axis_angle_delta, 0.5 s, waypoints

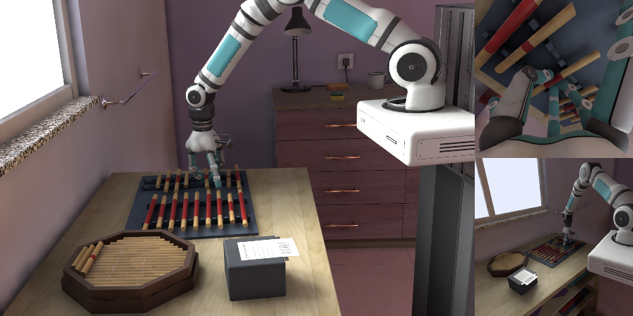R 561 -298 29, 0 0 -100, 100 -8 0, 11, tips 0 -14 146, 112 -36 130, 7 11 147, -8 11 146, -111 -36 131. Base. Camera 649 1249 588, -11 -94 -31, -99 13 -4

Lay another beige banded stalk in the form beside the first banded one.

position: 0.0 0.0 2.6; gripper: 0.0; thumb: 0.0 0.4 -0.2; index: -1.0 0.3 0.8; middle: -0.2 -0.3 -0.1; ring: 0.2 -0.3 -0.2; little: 1.1 0.4 0.8
